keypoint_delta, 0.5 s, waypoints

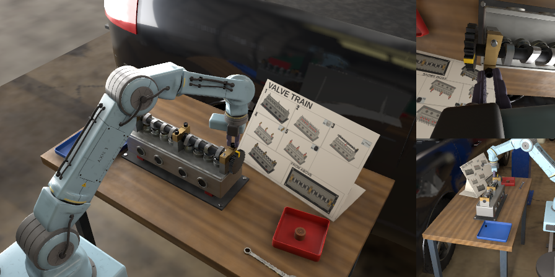R 81 836 980, 0 100 0, -96 0 29, 12. Base. Camera 1030, 0 64 77, 100 0 0

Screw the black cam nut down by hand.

R498501497480500492521500508 B500501500
